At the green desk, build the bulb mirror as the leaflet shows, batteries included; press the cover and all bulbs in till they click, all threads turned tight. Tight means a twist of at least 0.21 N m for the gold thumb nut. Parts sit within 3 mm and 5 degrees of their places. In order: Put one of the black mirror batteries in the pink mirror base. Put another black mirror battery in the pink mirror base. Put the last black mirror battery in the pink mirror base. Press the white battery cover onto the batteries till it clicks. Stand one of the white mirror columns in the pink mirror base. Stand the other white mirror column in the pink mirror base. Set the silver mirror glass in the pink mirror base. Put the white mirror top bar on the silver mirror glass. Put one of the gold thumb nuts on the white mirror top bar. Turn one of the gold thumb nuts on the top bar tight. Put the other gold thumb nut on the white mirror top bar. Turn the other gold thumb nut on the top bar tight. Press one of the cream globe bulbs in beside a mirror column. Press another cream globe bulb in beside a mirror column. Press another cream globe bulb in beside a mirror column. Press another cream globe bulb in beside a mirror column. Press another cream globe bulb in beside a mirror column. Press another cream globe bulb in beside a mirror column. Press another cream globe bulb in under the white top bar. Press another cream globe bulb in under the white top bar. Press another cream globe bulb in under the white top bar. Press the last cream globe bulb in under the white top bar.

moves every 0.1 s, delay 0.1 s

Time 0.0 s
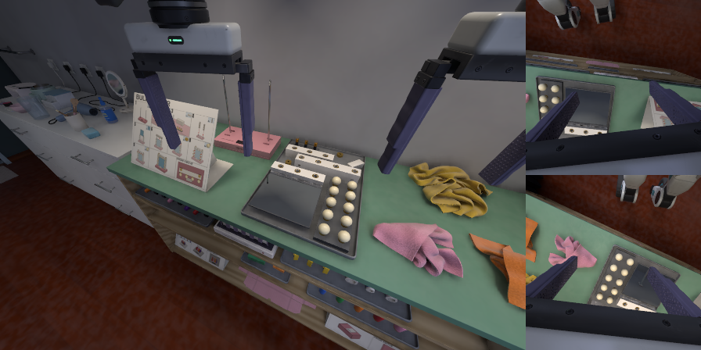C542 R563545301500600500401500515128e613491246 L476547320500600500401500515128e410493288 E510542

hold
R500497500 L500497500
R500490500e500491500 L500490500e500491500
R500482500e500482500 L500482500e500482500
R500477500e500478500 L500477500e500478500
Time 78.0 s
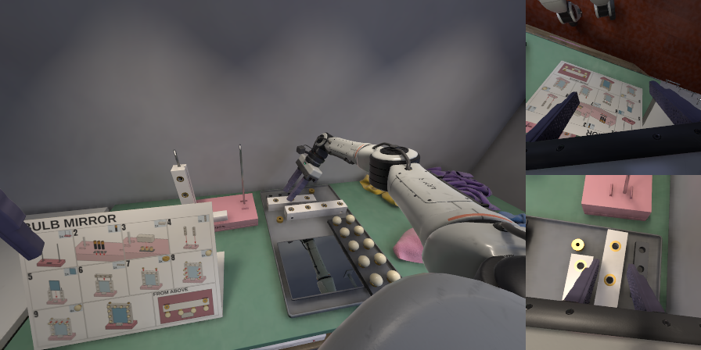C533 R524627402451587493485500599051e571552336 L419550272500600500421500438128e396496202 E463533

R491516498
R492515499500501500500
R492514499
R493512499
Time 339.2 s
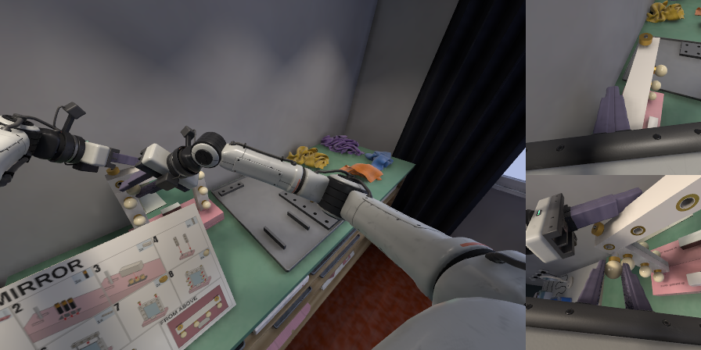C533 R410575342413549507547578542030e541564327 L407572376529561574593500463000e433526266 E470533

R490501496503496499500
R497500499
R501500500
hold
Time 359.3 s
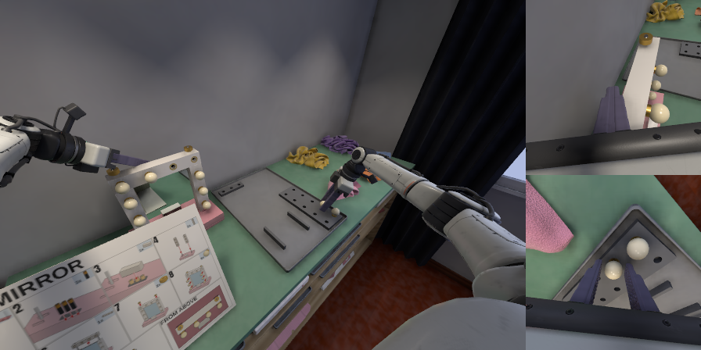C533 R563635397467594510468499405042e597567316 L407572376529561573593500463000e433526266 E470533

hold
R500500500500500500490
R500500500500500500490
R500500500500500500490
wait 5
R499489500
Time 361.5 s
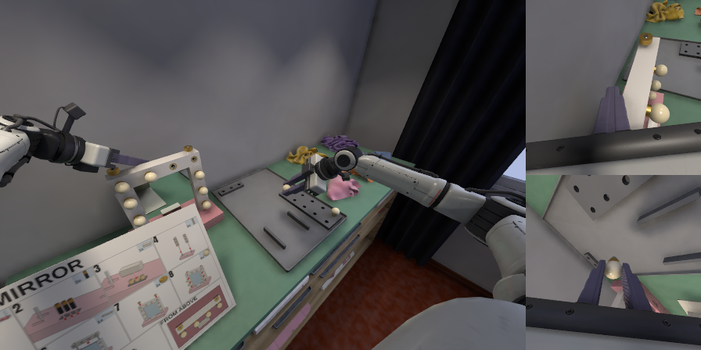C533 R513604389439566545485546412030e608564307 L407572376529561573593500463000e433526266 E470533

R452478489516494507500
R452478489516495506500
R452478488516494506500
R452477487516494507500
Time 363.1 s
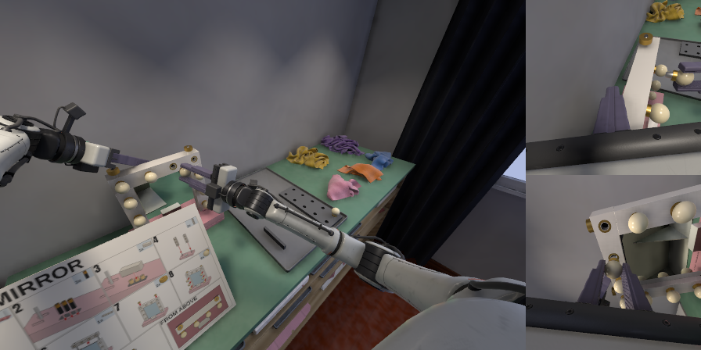C533 R435574368412491546476594473030e561599307 L407572376529561573593500463000e433526266 E470533

hold
hold
hold
R500500500
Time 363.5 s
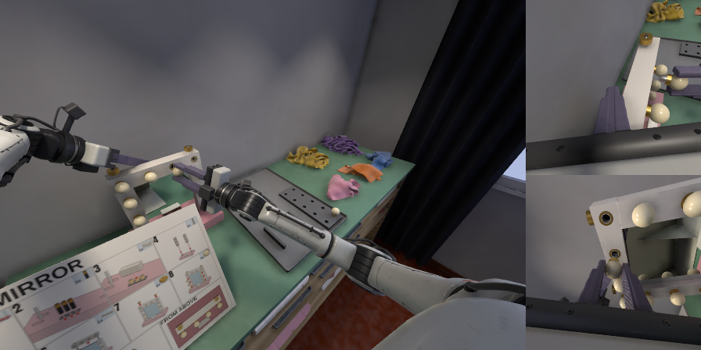C533 R433573368412489545476594476030e560599307 L407572376529561573593500463000e433526266 E470533

R498500503500499500500
R494501507501498501500
R493501509501498501500
R493500509
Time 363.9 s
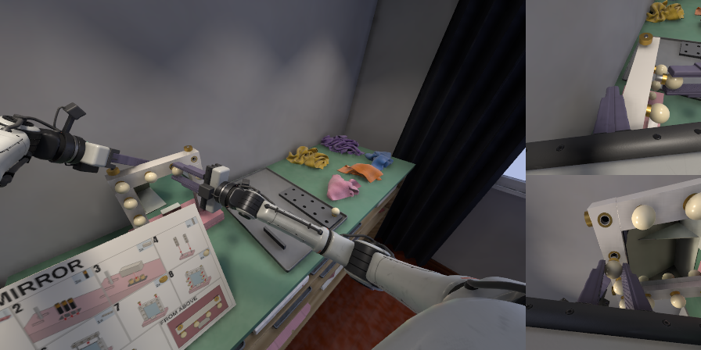C533 R431574370411488543475594476030e558596310 L407572376529561573593500463000e433526266 E470533

R495499507
hold
hold
R500500500
hold
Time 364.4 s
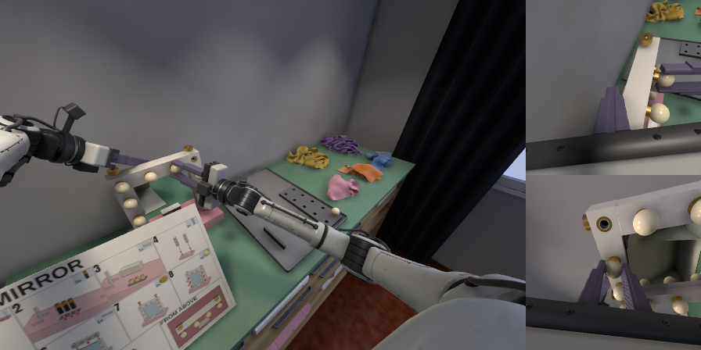C533 R430574372411488543476594476030e557595311 L407572376529561573593500463000e433526266 E470533

R498500501
R496500505
R494500506
R492500509
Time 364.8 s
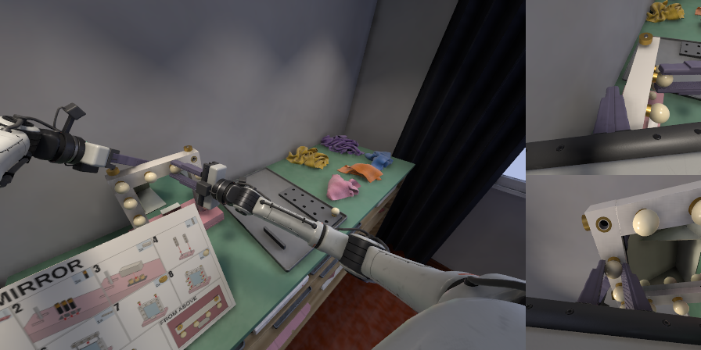C533 R429574373410488543476594476030e556594312 L407572376529561574593501463000e432526267 E470533

R492500509
hold
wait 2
R495500504
R497500502
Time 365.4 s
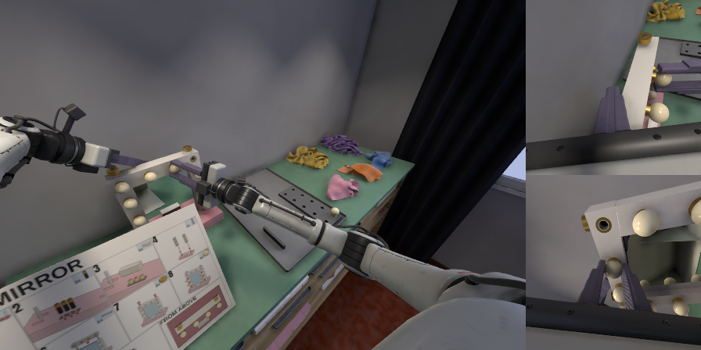C533 R429574373410488543476594475030e556594313 L407572376528561574593501463000e432526266 E470533

R499500500
R501500498
hold
hold
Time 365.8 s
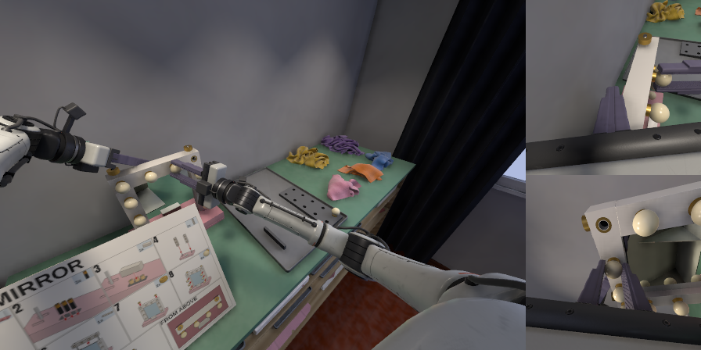C533 R429574373411488543476594475030e557594312 L407572376529561573593500463000e433526266 E470533

R500500498
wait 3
R501500498
hold
hold
R501500498500500500512
hold
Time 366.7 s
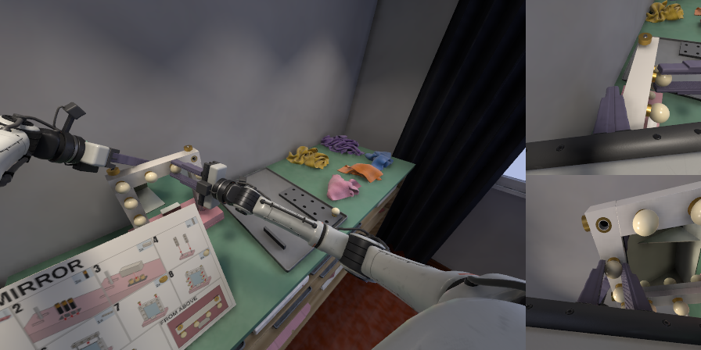C533 R429574373411488544476594476030e557595312 L407572376529561573593500463000e433526266 E470533

hold
hold
hold
hold
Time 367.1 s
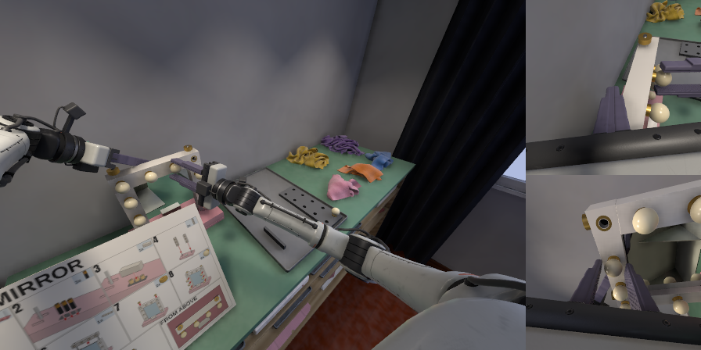C533 R429574372411488543476594476042e557595311 L407572376529561573593500463000e433526266 E470533

R502500499
R512502494
R524504490
R536508493495501498500
R544513499490504496500
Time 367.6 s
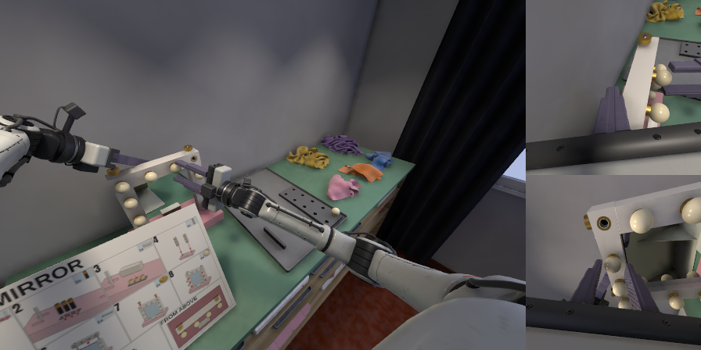C533 R439576369411491545477593473042e566596309 L407572376529561573593500463000e433526266 E470533

R549517505487505495500
R550519508485506494500
R551519509484506493500
R552520508484506493500e542478496
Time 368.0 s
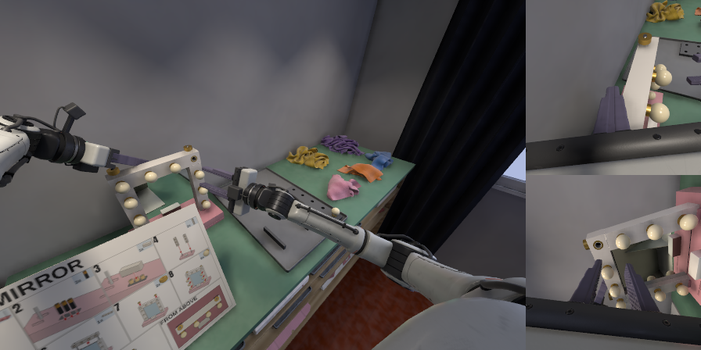C533 R458583372414506551481589458042e585591307 L407572376529561573593500463000e433526266 E470533

R552520508484507493500
R552520508483507493500
R552519508483506493500
R553520507484506493500
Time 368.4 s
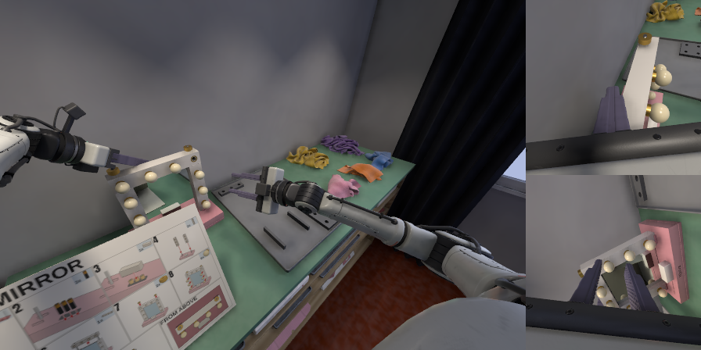C533 R480591375422528555485578439042e602578305 L407572376529561573593500463000e433526266 E470533

R553520507484506493500
R552519507484507493500
R552519506484507493500
R552520505484506493500
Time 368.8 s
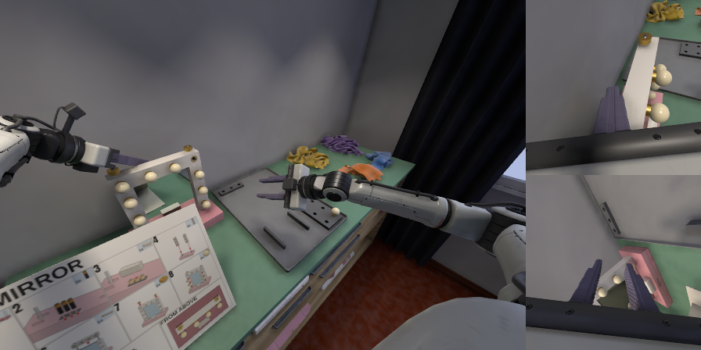C533 R503599378431549553486563424042e614559302 L407572376529561573593500463000e433526266 E470533

R553519506484506493500
R553519505484506493500
R552519504484506493500
R552519504483507493500
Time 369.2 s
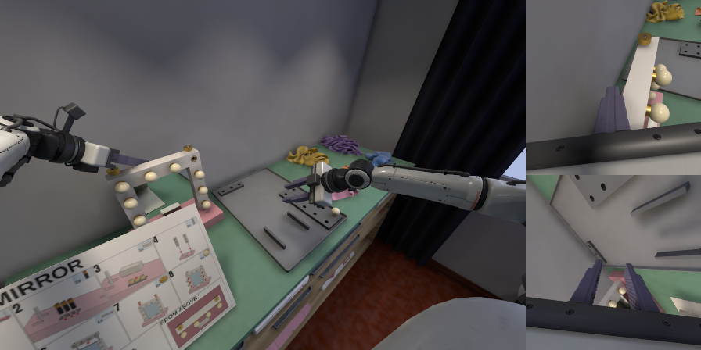C533 R529609381443570544483543411042e619547299 L407572376529561573593500463000e433526266 E470533

R552518504483507493500
R552517504484506493500
R552518504484506493500
R552518504484507493500
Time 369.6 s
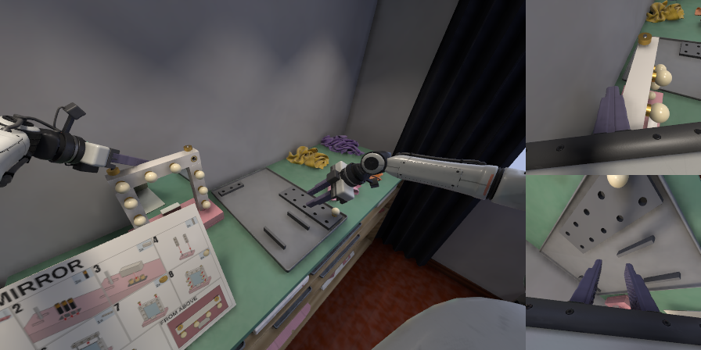C533 R549616383453582532479524405042e619546299 L407572376529561573593500463000e433526266 E470533

R552518504484507493500
R550517503485506493500
R541514502488505494500
R529510502492504495500
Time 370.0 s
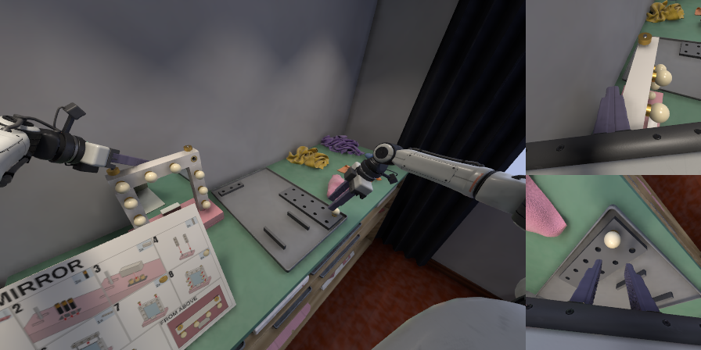C533 R572623385464592514471503404042e615554303 L407572376529561573593500463000e433526266 E470533

R515505501496502497500
hold
hold
R500501500500500499500
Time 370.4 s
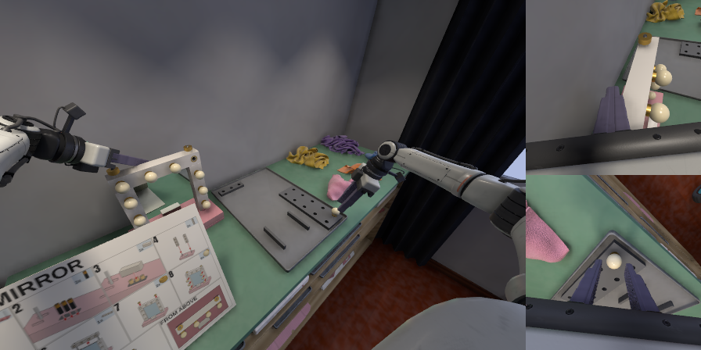C533 R576625385467594511469500405042e614556304 L407572376529561573593500463000e433526266 E470533

hold
R500500500
R500501500
R498507501
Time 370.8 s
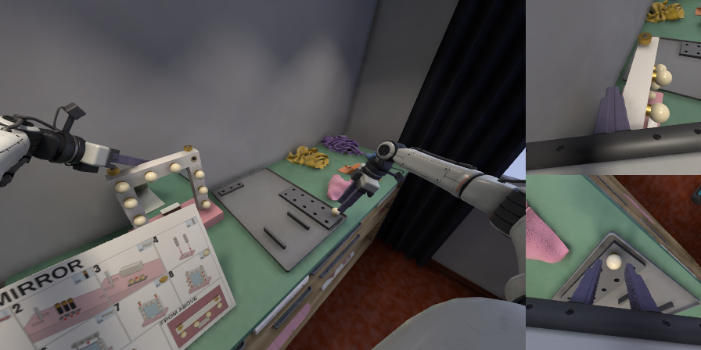C533 R576625385467594511469500405042e614556304 L407572376529561573593500463000e433526266 E470533

R496513501
R494516501
R495516501
R495515501
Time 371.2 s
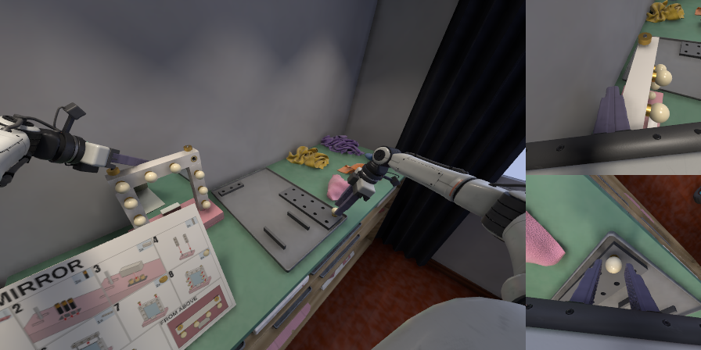C533 R574632386467594511469500405042e612559305 L407572376529561573593500463000e433526266 E470533

R496513501
R498508501
hold
hold
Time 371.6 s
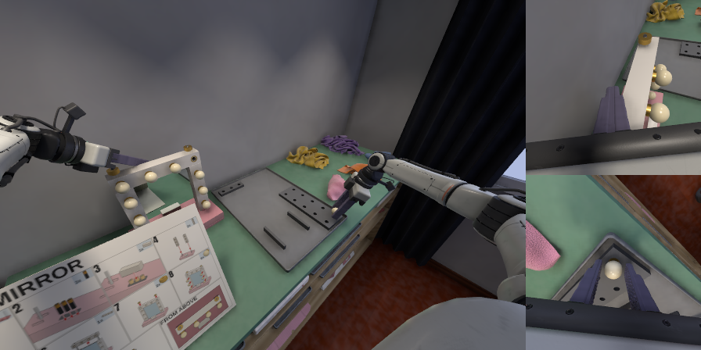C533 R573635386467594511469500405042e611561306 L407572376529561573593500463000e433526266 E470533

R500500500500500500460
R500500500500500500460
R500500500500500500460
R500499500500500500460
hold
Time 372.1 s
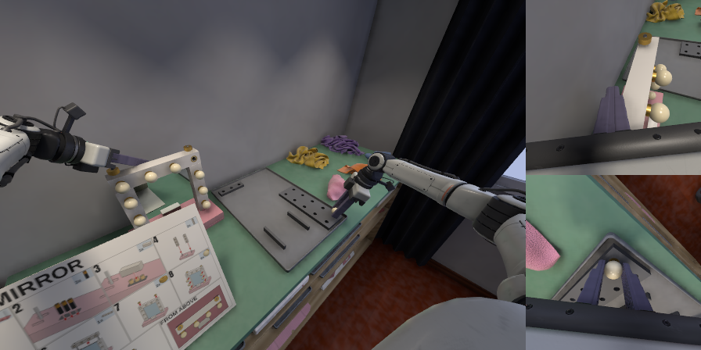C533 R572635386467594511469500405030e611561306 L407572376529561573593500463000e433526266 E470533

hold
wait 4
R499489500
R494479500502500501500
R478476501507499504500
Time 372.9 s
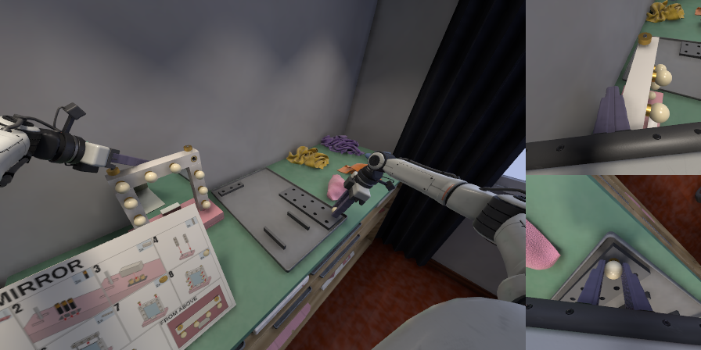C533 R571630386467594512469501405030e612559305 L407572376529561573593500463000e433526266 E470533

R461479500512497508500
R451480500514496510500
R448479500515496511500
R448478500515497511500
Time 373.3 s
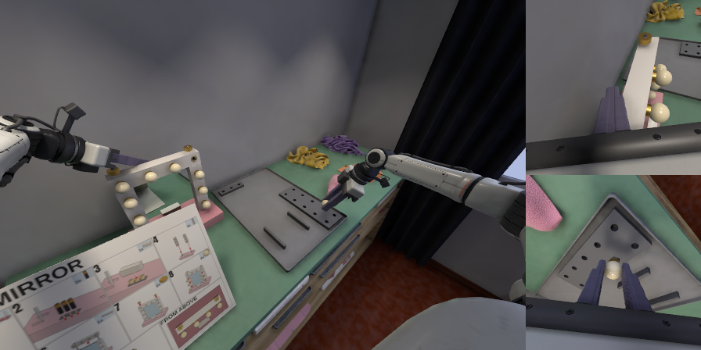C533 R555622386457586526472514405030e617553301 L407572376529561573593500463000e433526266 E470533

R449478500515497510500
R449478500515496510500
R449478499516496511500
R449478499516496511500
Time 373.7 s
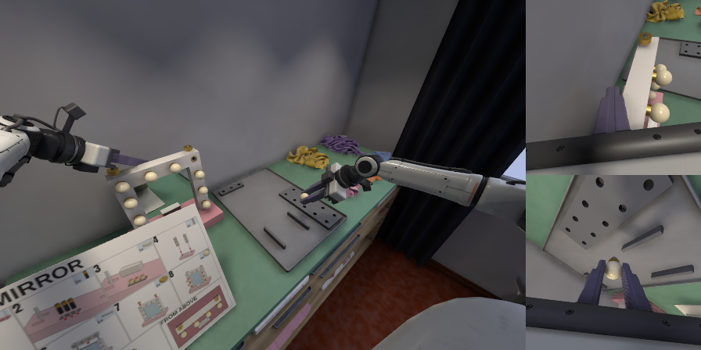C533 R533613386443571541474532409030e618553300 L407572376529561573593500463000e433526266 E470533

R449478499515496510500
R450477499515496510500
R450477498516497510500e488525506
R450477498516497511500e484532505
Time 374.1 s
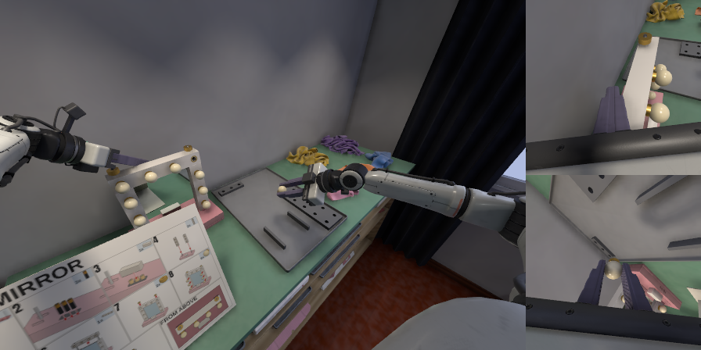C533 R508602385430548553472550418030e614562303 L407572376529561573593500463000e433526266 E470533

R450476498515496511500e477541504
R451477498515496510500e472546502
R452477498516497509500e466546501
R452477498516497510500
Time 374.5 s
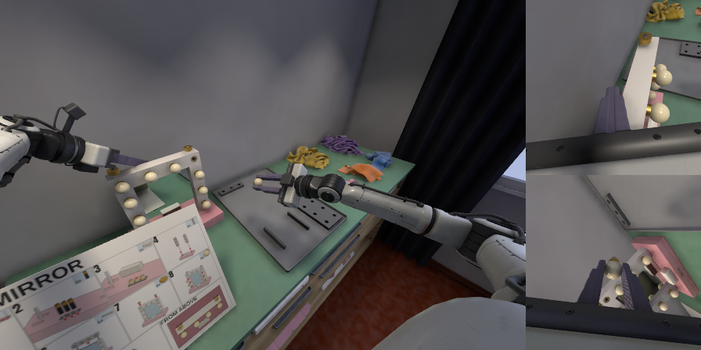C533 R488593384422527556469561427030e601581304 L407572376529561573593500463000e433526266 E470533

R452477497515497510500
R452477496515497510500
R452477496516497510500
R452477496516497510500
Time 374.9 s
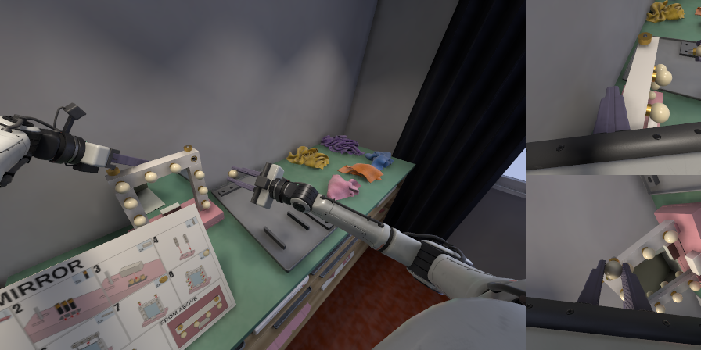C533 R467583382417502556462571441030e583595304 L407572376529561573593500463000e433526266 E470533

R454478495514497509500
R464482495511497507500
R475487497508498505500
R488494499504499503500
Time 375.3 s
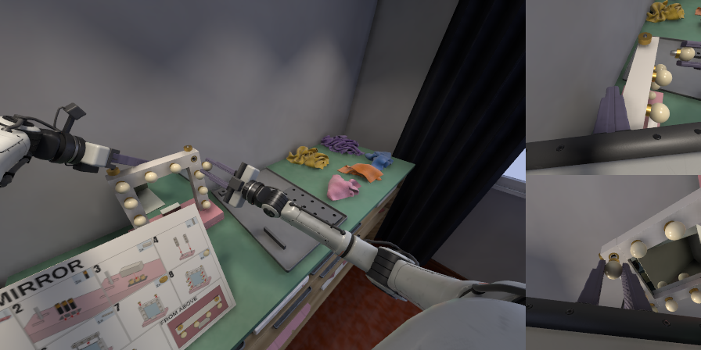C533 R449574380416481550455576454030e567599306 L407572376529561573593500463000e433526266 E470533

R496498499
hold
R501500500
hold
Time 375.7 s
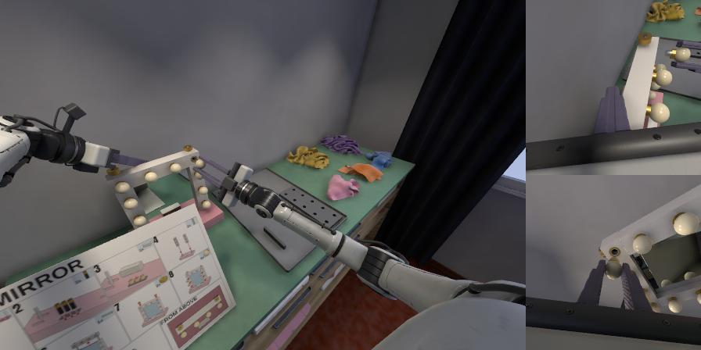C533 R447573380416478549454576455030e566599306 L407572376529561573593500463000e433526266 E470533

hold
hold
R501500501
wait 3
R496500504501499501500
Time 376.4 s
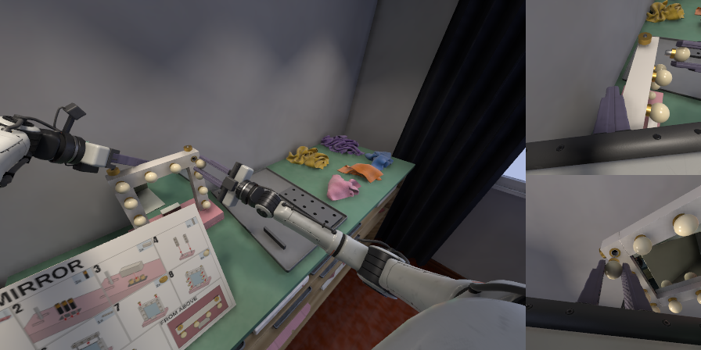C533 R447573380416478549454576455030e566599306 L407572376529561573593500463000e433526266 E470533

R493501508502497501500
R493500509
R495500507
R495500505
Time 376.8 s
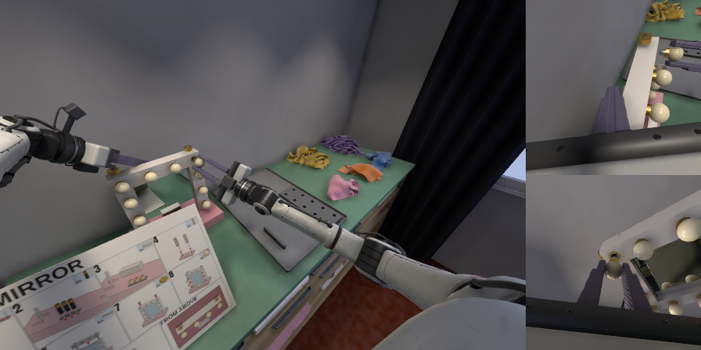C533 R444574383415476547454577455030e564595310 L407572376529561573593500463000e433526266 E470533

R495500505
R497499504
hold
hold
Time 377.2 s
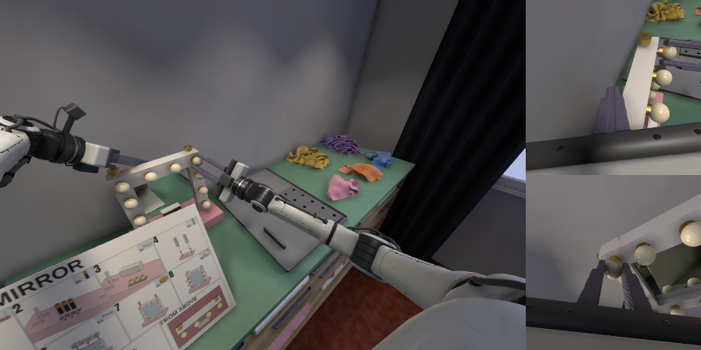C533 R443573385415477547454577455030e563594312 L407572376529561573593500463000e433526266 E470533

hold
hold
R497500503
R494500506
R493500506
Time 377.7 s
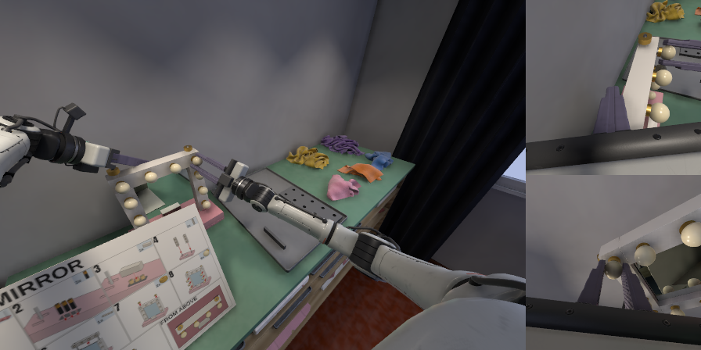C533 R442573386415477547454577455030e561593312 L407572376529561573593500463000e433526266 E470533

R493500507
R493500508
hold
hold
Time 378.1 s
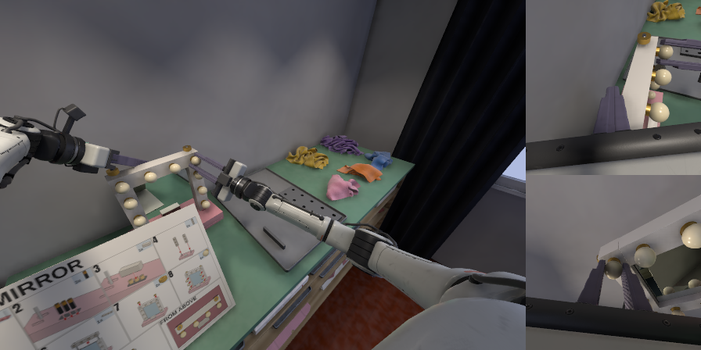C533 R441574387414477545455577454030e561592314 L406573376528562574593501464000e432526266 E470533

hold
hold
R497500503
R498500502
R500500500
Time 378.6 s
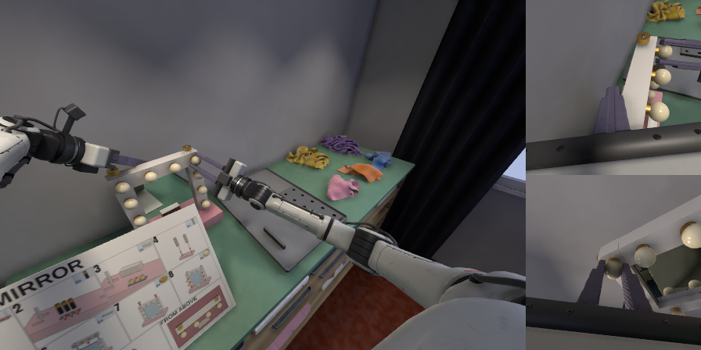C533 R441574387414477546455577454030e561592314 L407573376529561574593501463000e432526266 E470533

R502500498
hold
R501500498
hold
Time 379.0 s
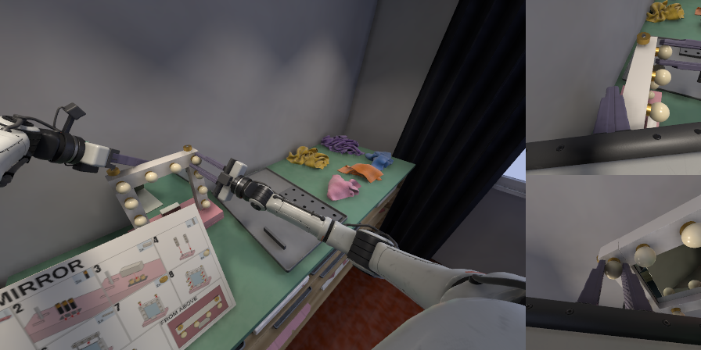C533 R441573386414477546455577455030e561593313 L407572376529561573593500463000e433526266 E470533

hold
R501500498
R502500497
hold
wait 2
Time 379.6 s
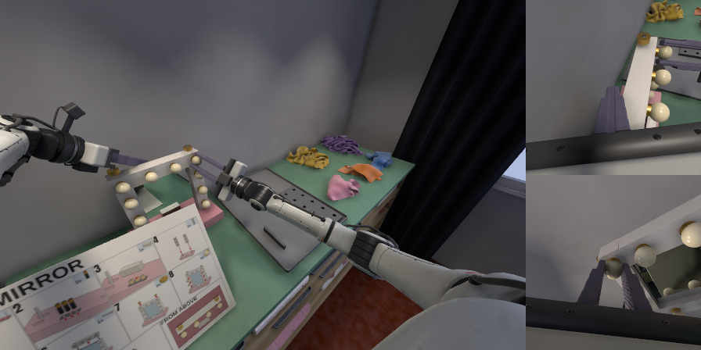C533 R442573386415477547455577455030e562593313 L407572375529562573593500463000e433526266 E470533

R506500493 L504510499
R511500489 L504512499
R513501486
R511500489
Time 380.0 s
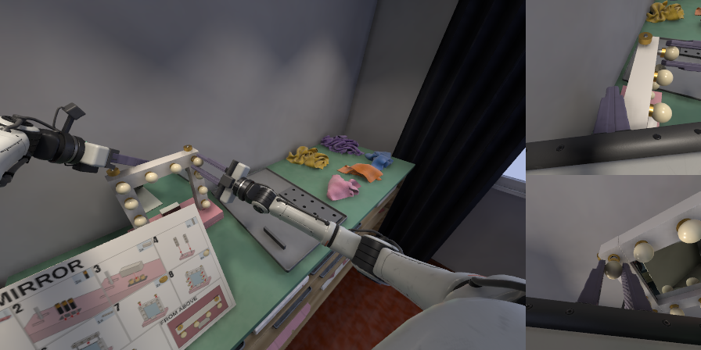C533 R446574382415477547455577455030e565596310 L407572376529561574593500463000e433526266 E470533

R506500495
R502500499
hold
hold
hold
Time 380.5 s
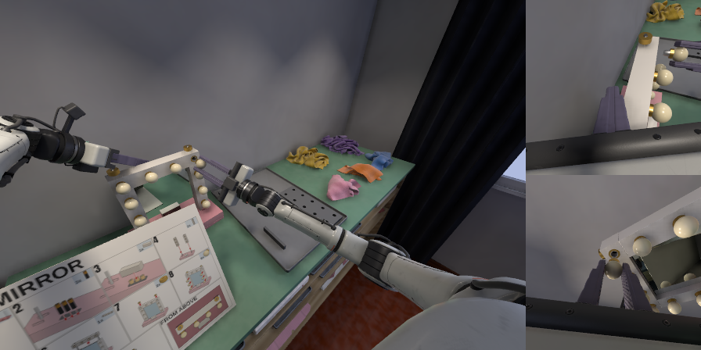C533 R447573381415477547454577455030e567597309 L407572376529561574593500463000e433526266 E470533

hold
R499500500
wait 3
R496500505500499500500
R493499509500498500500
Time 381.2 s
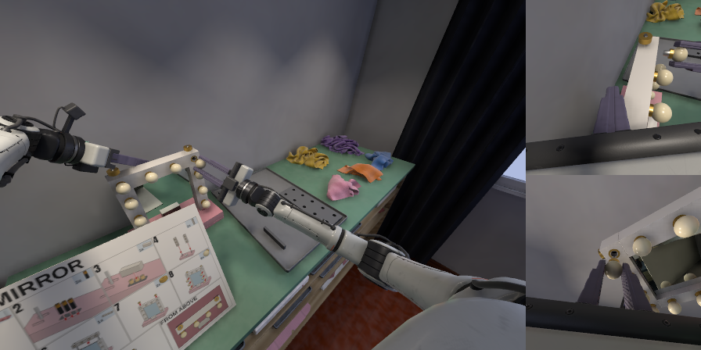C533 R446573382414476546455577455030e566596310 L407572376529561574593500463000e432526266 E470533

R492500511
R493500508
R496500504499500500500
hold
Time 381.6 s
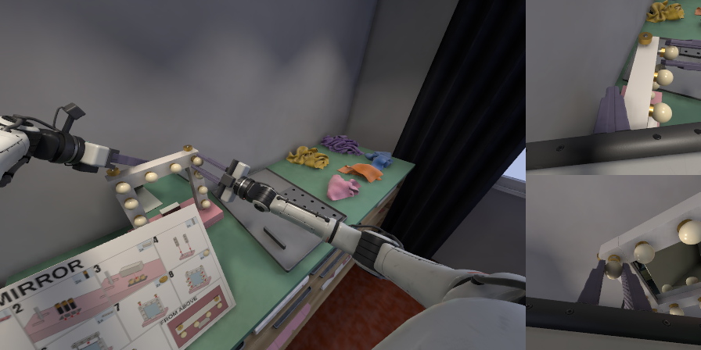C533 R443573385414477545455577454030e564593313 L407572376529561573593500463000e433526266 E470533

hold
hold
hold
R496500504
R493500507
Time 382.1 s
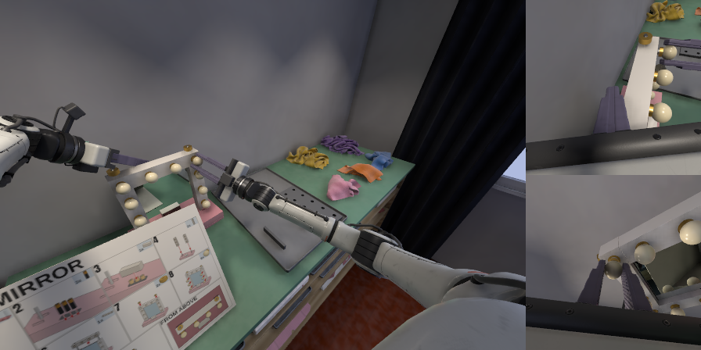C533 R442573386414477545455576454030e563592313 L407572376528561574593501463000e432526266 E470533

R492500508
R492500508 L507511497
R494499507
hold
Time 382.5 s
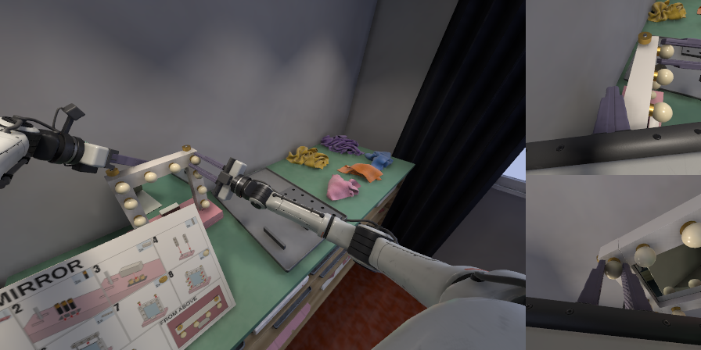C533 R440574387413477544456576453030e561590315 L406573376528561574593501464000e431527266 E470533

hold
R497499504
R499499503
R501499501
R502499499
R502499499
